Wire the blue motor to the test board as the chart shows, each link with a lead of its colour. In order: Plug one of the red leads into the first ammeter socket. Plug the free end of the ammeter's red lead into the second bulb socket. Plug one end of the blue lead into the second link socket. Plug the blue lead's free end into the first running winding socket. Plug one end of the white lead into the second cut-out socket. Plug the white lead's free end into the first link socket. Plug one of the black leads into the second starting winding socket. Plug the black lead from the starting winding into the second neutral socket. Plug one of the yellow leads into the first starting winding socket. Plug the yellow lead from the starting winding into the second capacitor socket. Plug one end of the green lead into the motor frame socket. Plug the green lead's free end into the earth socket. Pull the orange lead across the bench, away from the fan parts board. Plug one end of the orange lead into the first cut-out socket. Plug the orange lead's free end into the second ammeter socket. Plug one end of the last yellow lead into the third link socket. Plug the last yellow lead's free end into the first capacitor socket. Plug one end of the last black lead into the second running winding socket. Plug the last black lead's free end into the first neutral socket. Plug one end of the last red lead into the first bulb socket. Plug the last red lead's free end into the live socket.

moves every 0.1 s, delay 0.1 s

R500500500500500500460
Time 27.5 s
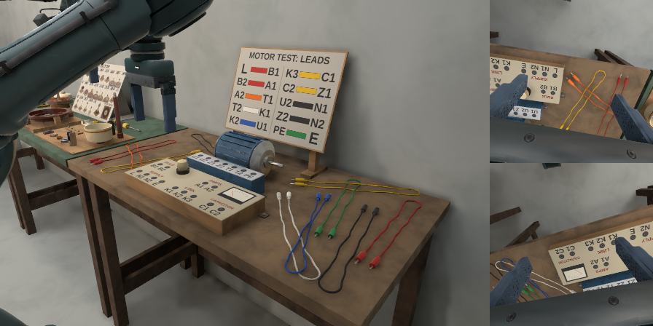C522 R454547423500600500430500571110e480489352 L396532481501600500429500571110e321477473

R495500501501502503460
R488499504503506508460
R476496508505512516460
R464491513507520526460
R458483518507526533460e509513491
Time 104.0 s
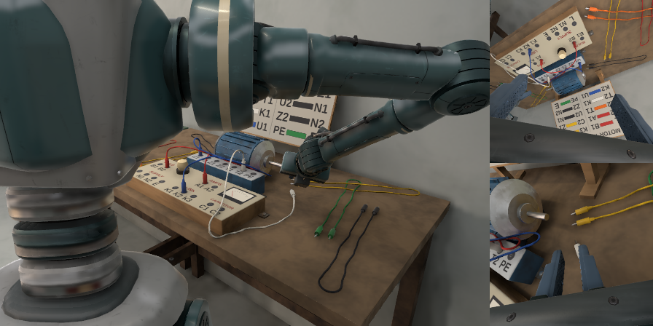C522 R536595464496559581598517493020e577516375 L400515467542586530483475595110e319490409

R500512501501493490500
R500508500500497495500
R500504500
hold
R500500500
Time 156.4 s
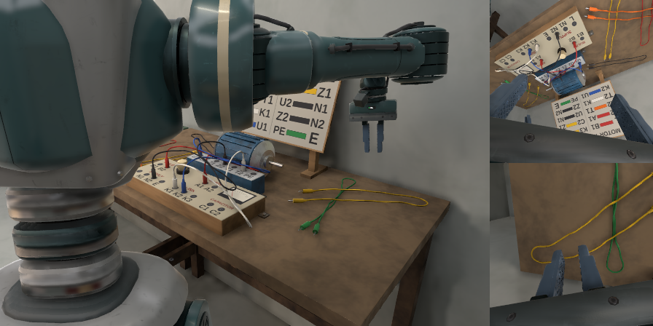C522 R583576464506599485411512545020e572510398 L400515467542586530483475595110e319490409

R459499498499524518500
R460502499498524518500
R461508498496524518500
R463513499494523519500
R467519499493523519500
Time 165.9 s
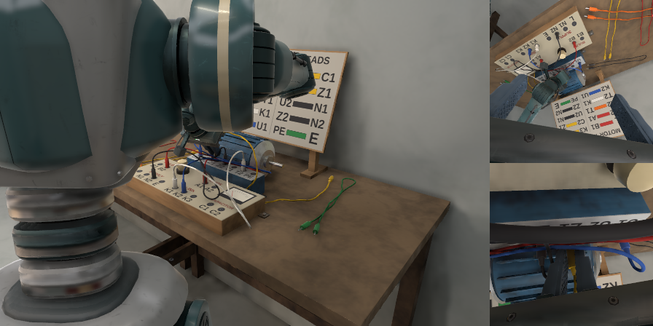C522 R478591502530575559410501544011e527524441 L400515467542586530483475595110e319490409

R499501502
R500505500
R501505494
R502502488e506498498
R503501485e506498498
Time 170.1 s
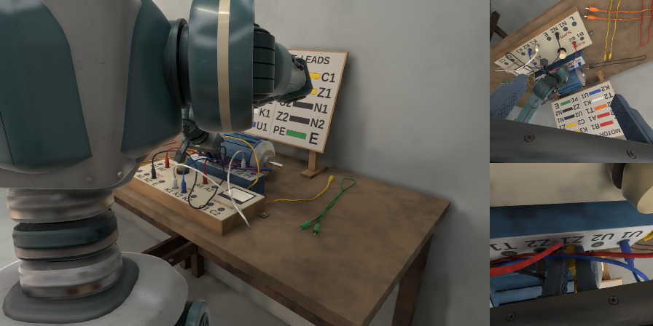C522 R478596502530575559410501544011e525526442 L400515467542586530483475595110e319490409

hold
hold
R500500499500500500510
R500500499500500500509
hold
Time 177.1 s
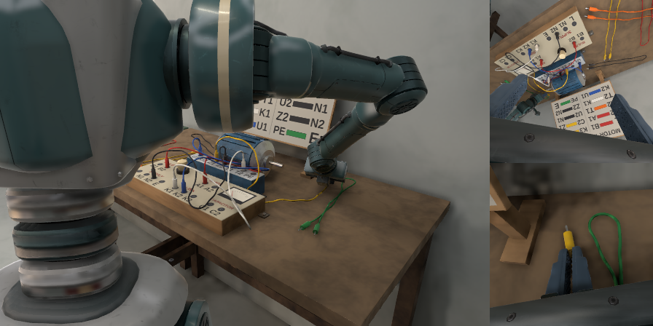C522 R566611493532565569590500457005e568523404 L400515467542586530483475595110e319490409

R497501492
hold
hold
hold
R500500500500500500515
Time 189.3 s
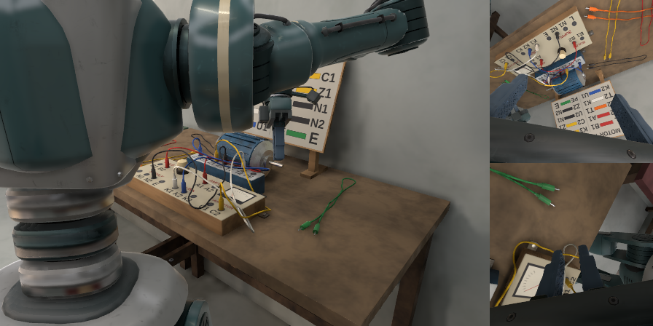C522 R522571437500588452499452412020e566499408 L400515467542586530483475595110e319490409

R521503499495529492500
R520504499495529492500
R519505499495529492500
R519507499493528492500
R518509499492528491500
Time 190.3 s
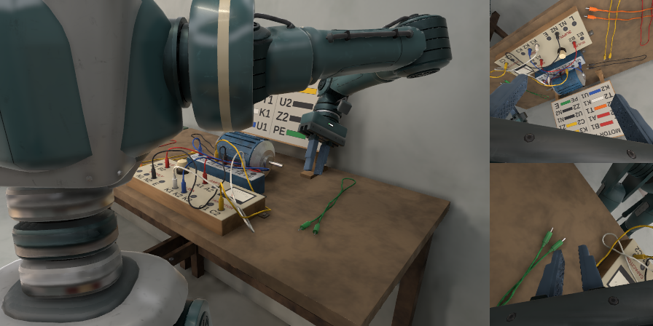C522 R541580436471579445414454479020e572507399 L400515467542586530483475595110e319490409

R508518500488526490500
R506519500487526490500
R504520500486525491500
R503520500485525491500e496515507
R501515500488519492500e498515502
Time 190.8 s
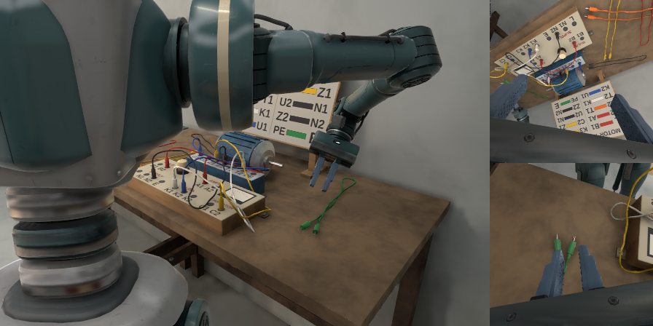C522 R544591436457570444411475538020e570513403 L400515467542586530483475595110e319490409

R500508499494509496500e499508501
hold
R500500500501500500500
hold
hold
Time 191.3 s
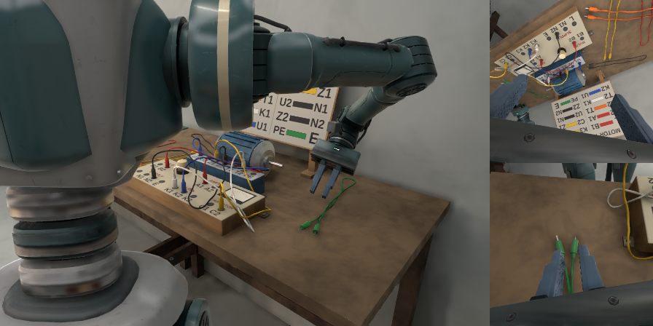C522 R544593436455569444413481546020e569515403 L400515467542586530483475595110e319490409

hold
R500508500493510496500
R500516500486519492500
R500517500486518492500
R499513500490513495500
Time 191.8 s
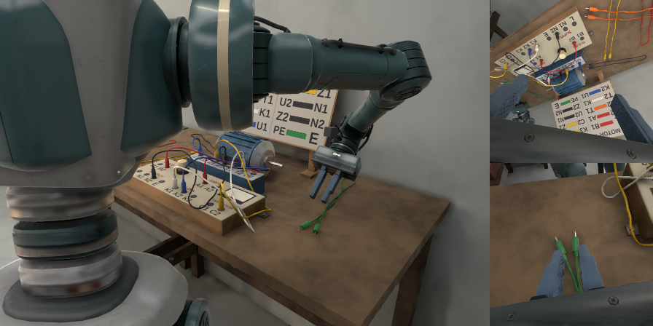C522 R544598436450566443422494562020e568517405 L400515467542586530483475595110e319490409

R499509500495507497500
R500506500e500508498
Re501506497
R500501499500500500500
hold
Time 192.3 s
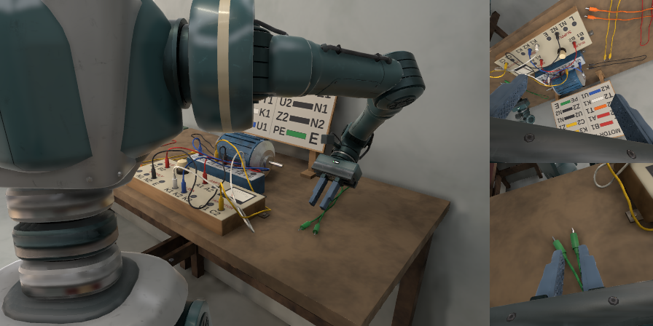C522 R544601436448564444427502569020e567521407 L400515467542586530483475595110e319490409

hold
R492501494
R484504489
R481510486
R483517487500500501500
R490519492
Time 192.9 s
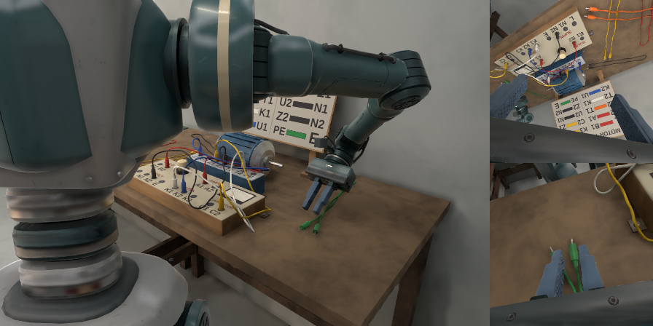C522 R538604431448564444427501569020e568522404 L400515467542586530483475595110e319490409

R496516498
R500512500
R500509500
hold
hold
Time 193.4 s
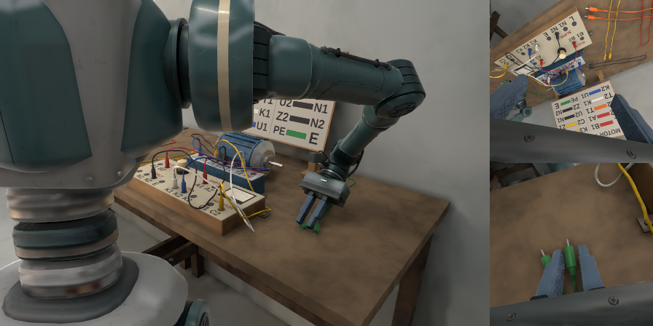C522 R536611430447563443427501569020e567525406 L400515467542586530483475595110e319490409

hold
R500503500501500499480
hold
hold
R501503499500500500500
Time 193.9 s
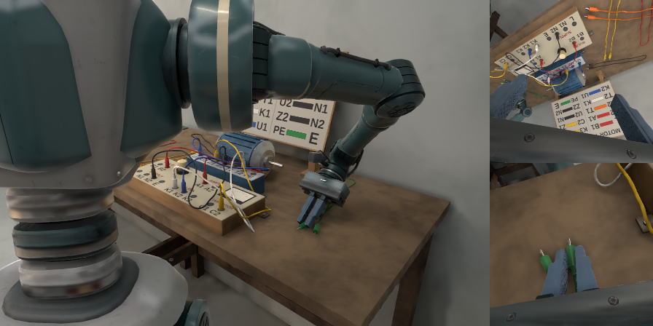C522 R536611430447564444427501569011e567525406 L400515467542586530483475595110e319490409

R501501499e500497501
R500495499e501493501
R500486500501500499500e505489494
R499472501505500496500
R498461502509500491500
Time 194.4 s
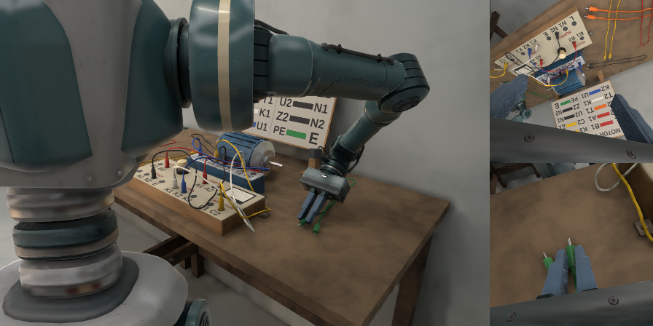C522 R536607430448565445427501569011e568522405 L400515467542586530483475595110e319490409

R496456505515500486500
R494456508520500482500
R491458513522499481500
R488460517522499480500
R485465523521500480500
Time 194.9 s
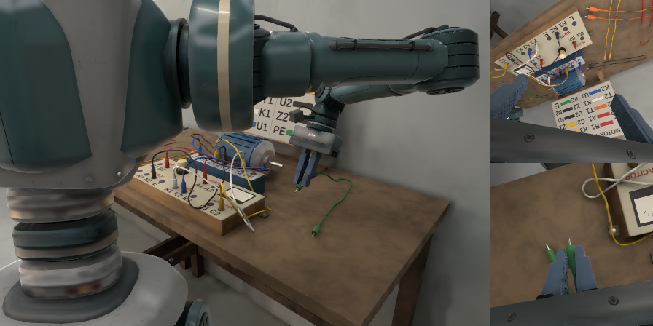C522 R533584435472592472427499568011e576511385 L400515467542586530483475595110e319490409

R481471528521500480500
R477480533522500480500
R475488537522499480500e488485541
R475496540521499479500e482486552
R476502541522500479500e474491558
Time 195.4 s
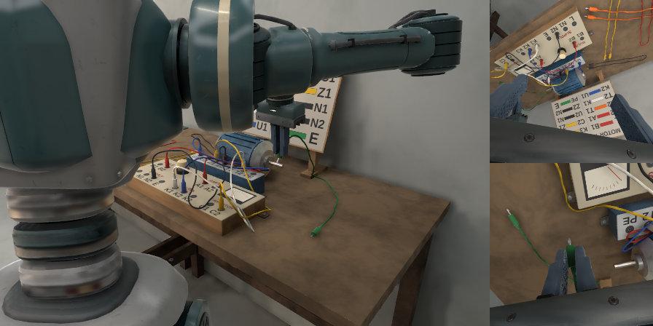C522 R521572452510599512425499566011e573506394 L400515467542586530483475595110e319490409

R476508540522500479500
R476512539522500480500
R479520536518500484500
R483526531513500489500
R491529521507500494500e475516524
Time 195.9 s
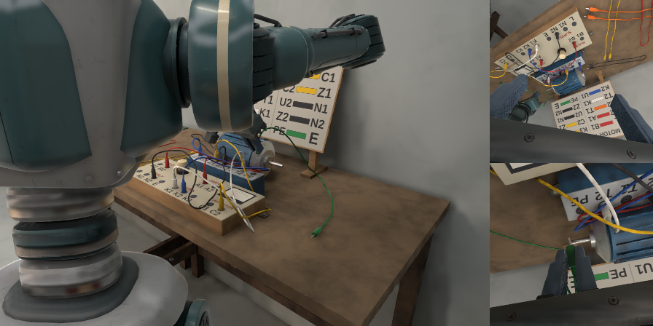C522 R508579472541579546425500566011e555506425 L400515467542586530483475595110e319490409

R497527512
R500520506
R501513502
R502506501
R501502500
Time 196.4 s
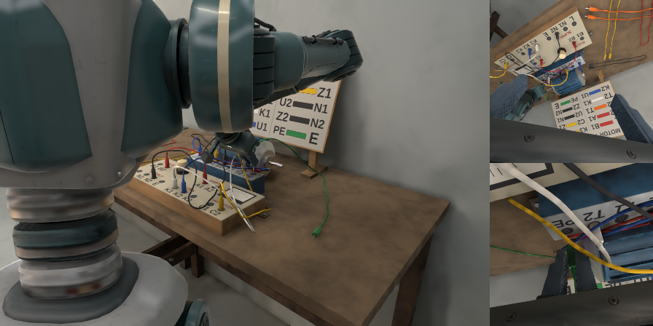C522 R506590477543575549425500566011e547513432 L400515467542586530483475595110e319490409

hold
hold
hold
R497487497
R495475493
R494475492e501486499
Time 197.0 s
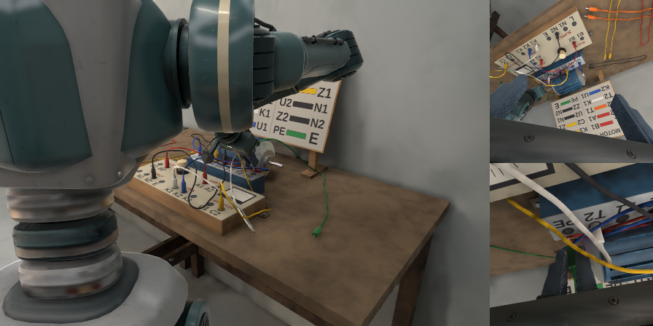C522 R506586476543576549425500566011e548511431 L400515467542586530483475595110e319490409

R494484493
R496502496
R499519499
R500527500
R500525501
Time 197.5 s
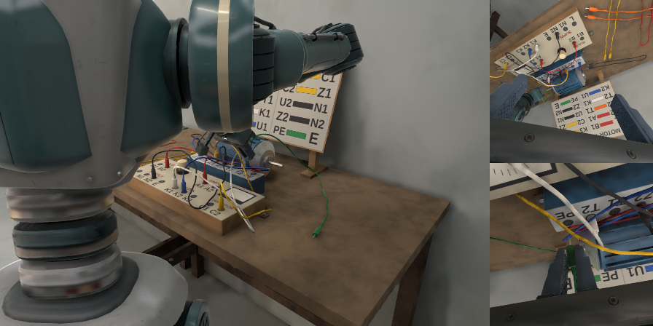C522 R504584474543576549425500566011e546511432 L400515467542586530483475595110e319490409

R501516501e495506503
R503508502e499499501
R506502507e501498499
R509500510e504498497
R510500511e503500497
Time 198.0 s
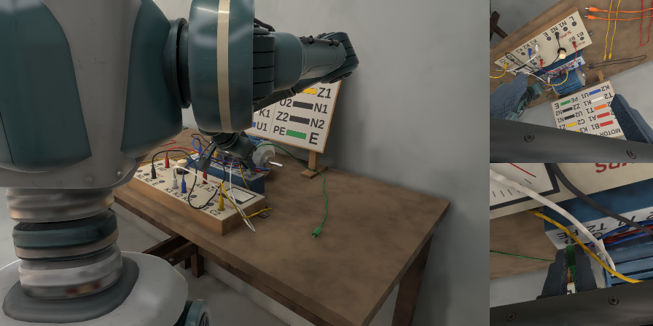C522 R505592475543575549425500566011e545514433 L400515467542586530483475595110e319490409

R508500509
R501500507
R494500504
R491500500
R492500497
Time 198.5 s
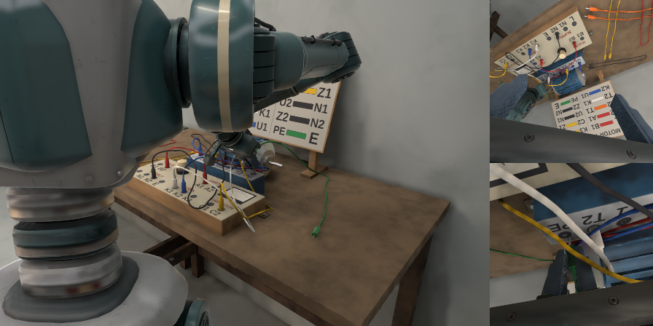C522 R507592479543575549425500566011e546514432 L400515467542586530483475595110e319490409

R494500494
R496500492
R499500492
R503500492
R507500494
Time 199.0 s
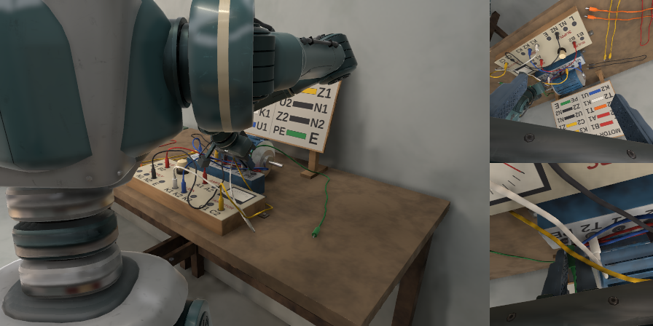C522 R504592476543576549425500566011e545515433 L400515467542586530483475595110e319490409

R508500496
R508500500
R508500503
R507500506
R504500508
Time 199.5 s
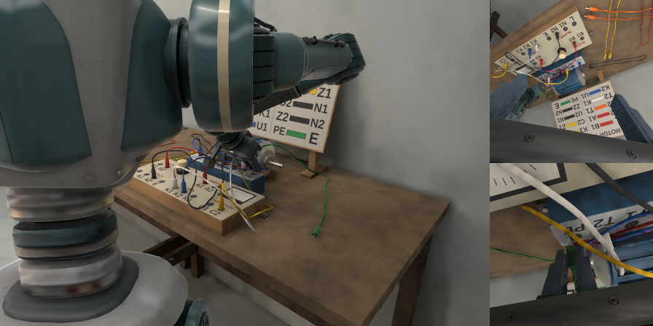C522 R508592475543576549425500566011e548514430 L400515467542586530483475595110e319490409

R500500509e495497504
R497499507
R494497501
R493496495
R495497495
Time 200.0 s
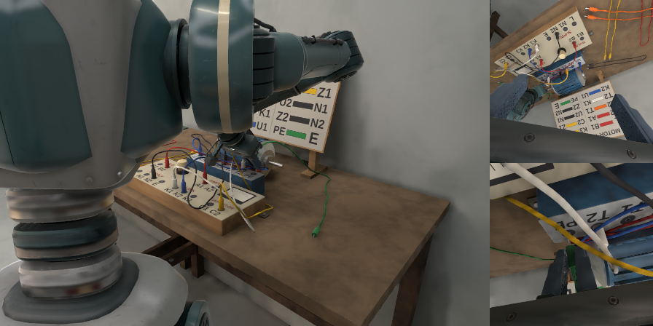C522 R507591478543576549425500566011e547513432 L400515467542586530483475595110e319490409

R499499498500500499500
hold
hold
R499502500
R499503500501500500500
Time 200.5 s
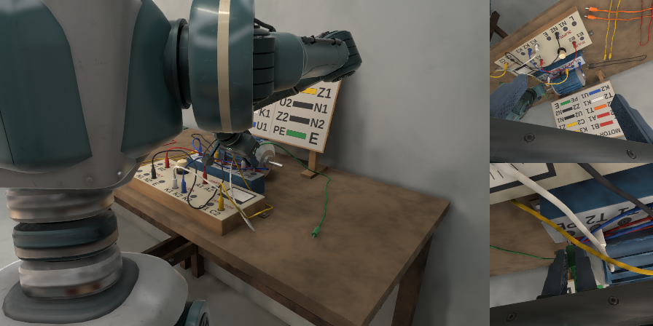C522 R507591477544575549425501566011e546513432 L400515467542586530483475595110e319490409

R499503500
R500503500
R500505500
R500506500
hold
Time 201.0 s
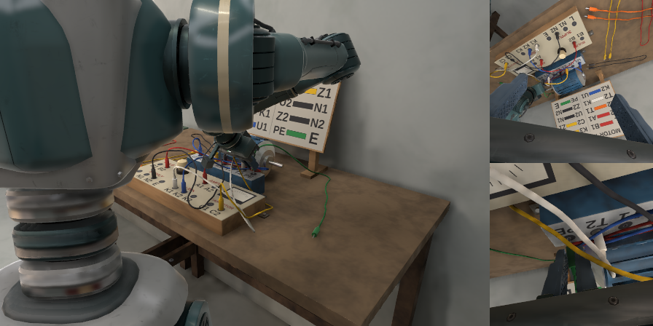C522 R506593477544575550425500566011e546515432 L400515467542586530483475595110e319490409

hold
hold
R500506500
R500509500
R500511500
R500512500
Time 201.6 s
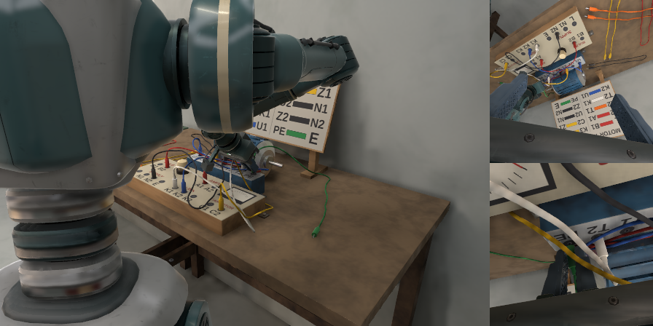C522 R506594477544574550425500566011e545516433 L400515467542586530483474595110e319490409

R500514500
R500513500
R500514500
hold
R500509500
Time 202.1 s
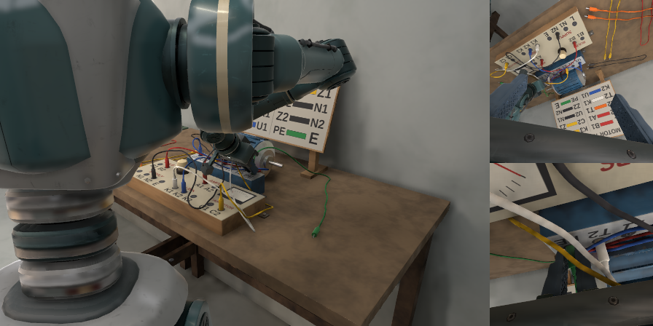C522 R506596477546573551425500567011e544517433 L400515466542585530483474595110e319490409

R500505500e502496499
R500503500
R500502500
R500501500
hold
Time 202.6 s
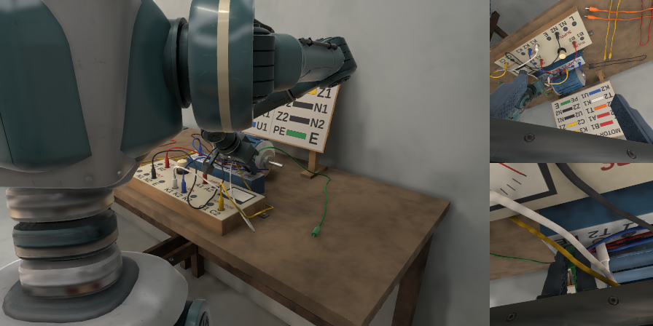C522 R506596477545574551425500566011e544516433 L400515467542586530483475595110e319490409

hold
R500501500499500501510
R500501500499500500509
hold
hold
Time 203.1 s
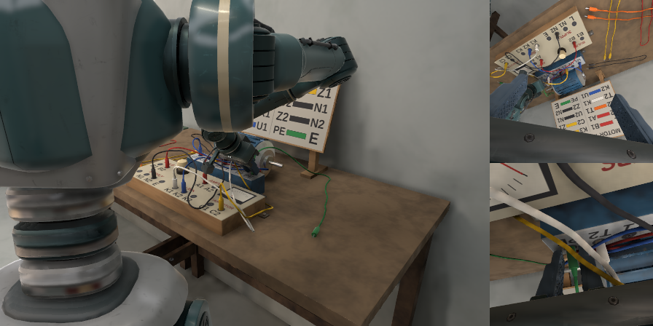C522 R506596477544575550425501566020e545516433 L400515467542586530483475595110e319490409

R498497498
R495492494
R491482490
R487470485
R491462483497500502500e506479496 Le500500500
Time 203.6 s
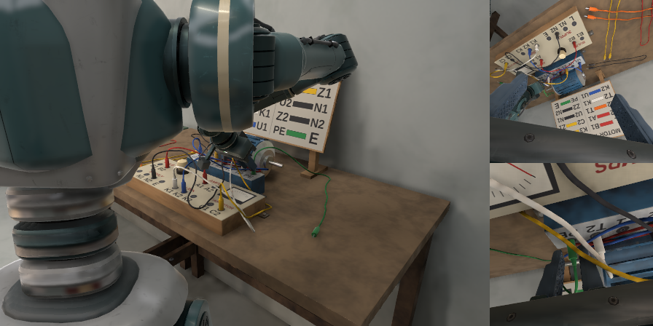C522 R503588473544575550425500566020e545513433 L400515467542586530483475595110e319490409

R502459484492500505500e518474485
R517466481484499508500e532474470
R531479474477498511500
R538489469474498514500
R540494467473498516500
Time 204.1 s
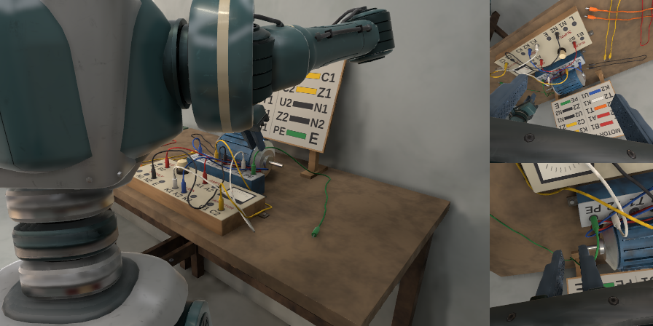C522 R511573462532590528423508563020e558503421 L400515467542586530483475595110e319490409

R540497467474498516500
R540500467474497517500
R539505467474497517500
R538511468474497517500
R535520470475497518500
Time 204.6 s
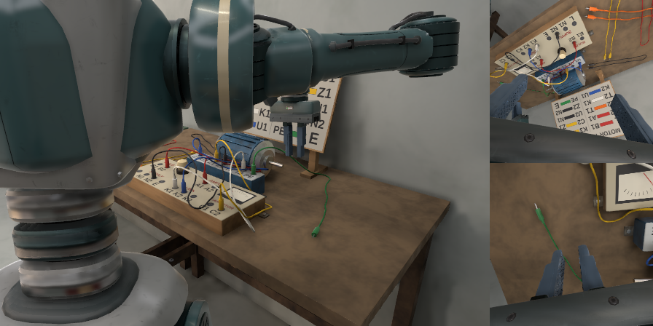C522 R533573445501598481417512555020e573506395 L400515467542586530483475595110e319490409

R530529473476497519500
R523536478476497519500e496509517
R516541484476498519500e488513534
R510540490480498517500
R505535493485499514500
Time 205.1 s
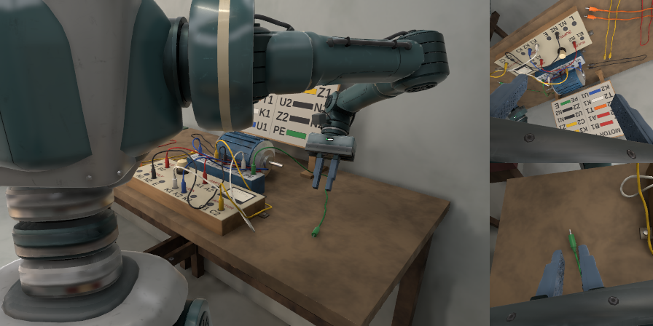C522 R546591433471574440412505548020e572512399 L400515467542586530483474595110e319490409

R502526496491500508500
R501517498496500503500
R501509499
R500504500
hold
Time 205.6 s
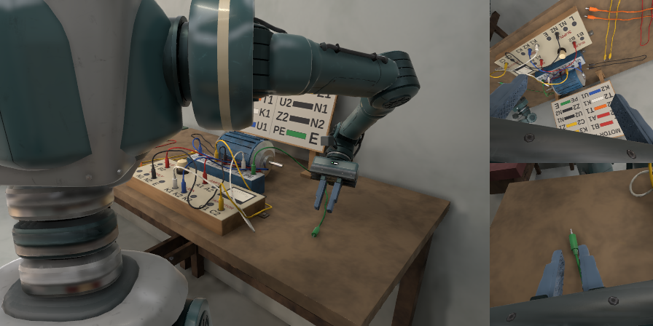C522 R547601431464563431412501547020e566522409 L400515467542586530483475595110e319490409

hold
hold
hold
R496501492501499500500
R491504483
R488511479
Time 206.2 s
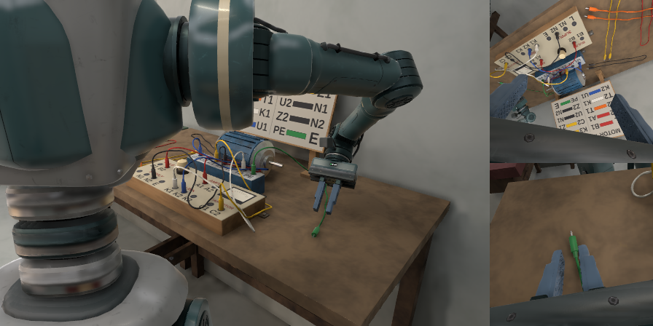C522 R546602429465564431411500546020e566521408 L400515467542586530483475595110e319490409

R489517481500499500500
R493518489
R498515496
R500512500
R500509500
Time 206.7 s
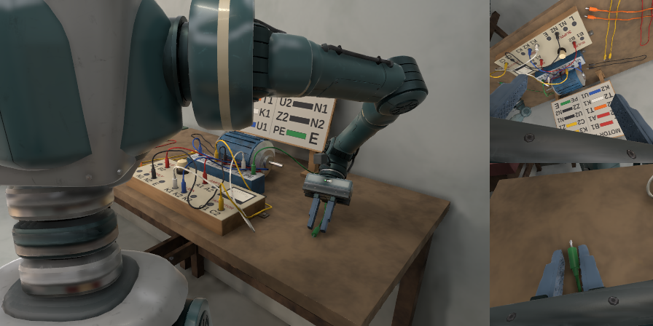C522 R542610422466564431411501545020e567524405 L400515467542586530483475595110e319490409

hold
hold
hold
R500503500501500499480
Re500497502
R501503500
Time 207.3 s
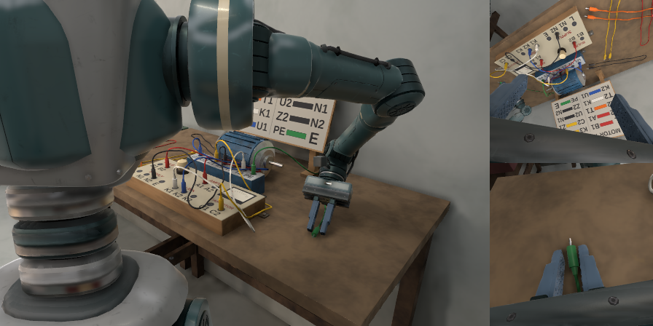C522 R542611422466564431411500545014e567524406 L400515467542586530483475595110e319490409

hold
R502501499
R501493499
R501481500
R497463502505500499500
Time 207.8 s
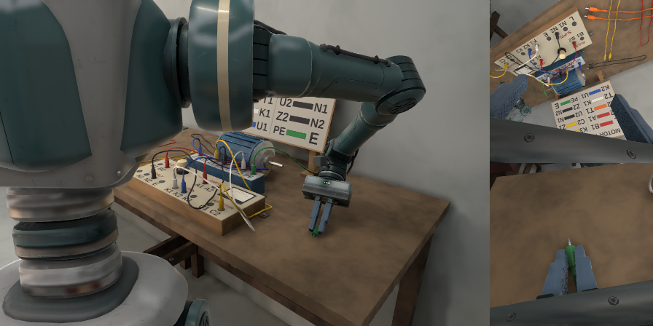C522 R542610422466564431411501545011e567523405 L400515467542586530483475595110e319490409

R493449503510500498500
R487443505516499497500
R480444508520499496500
R470451513522499496500
R461459518523498495500
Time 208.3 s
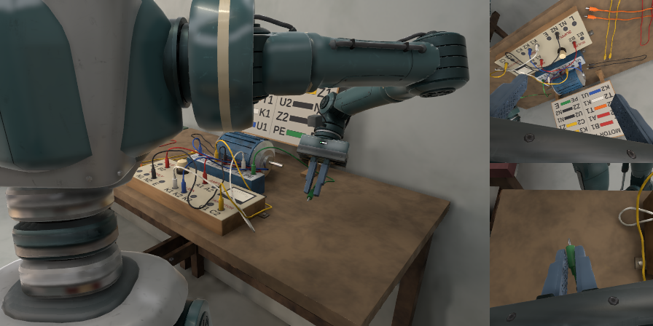C522 R536584425470580448410495544011e575512387 L400515467542586530483475595110e319490409

R452473523522498494500
R446485526522498494500e495490521
R444494527522498494500
R443499527523497493500
R442502527522497493500
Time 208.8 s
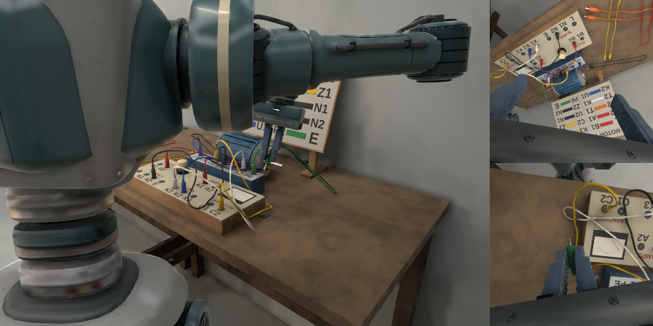C522 R511571437482597485407488536011e574507392 L400515467542586530483475595110e319490409

R442502528522497493500
R442502529522497492500e459489565
R442502529522498491500e446491567
R442502529522498490500e434494564
R442503529522497490500e426498556
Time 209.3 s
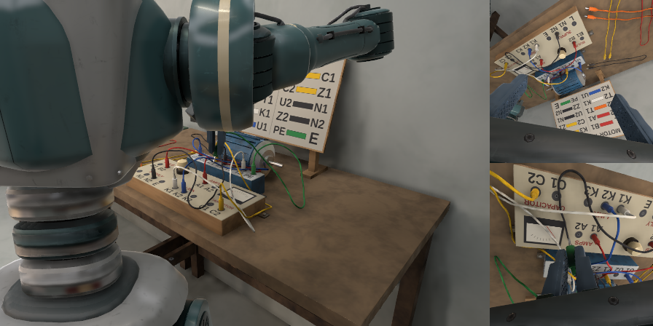C522 R480572451496597525404490526011e554502424 L400515467542586530483474595110e319490409

R443507529522498489500e420503547
R445513528521498489500e419509536
R451524527517498491500e425520523
R459533524512499493500e439526513
R473537518507500496500e460527506 Le500500500
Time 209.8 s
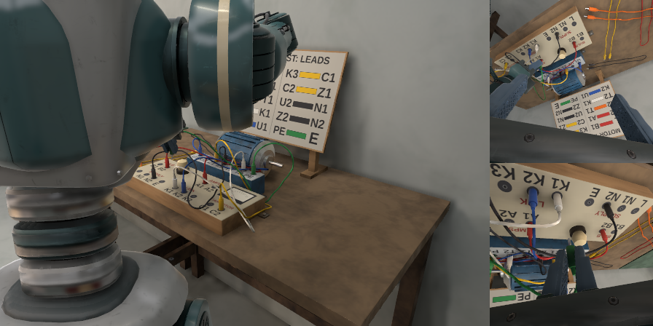C522 R450577466511580560402499520011e513506446 L400515467542586530483475595110e319490409

R486535511e477524501
R496528506e492516500
R499518503
R500509501
R500503500
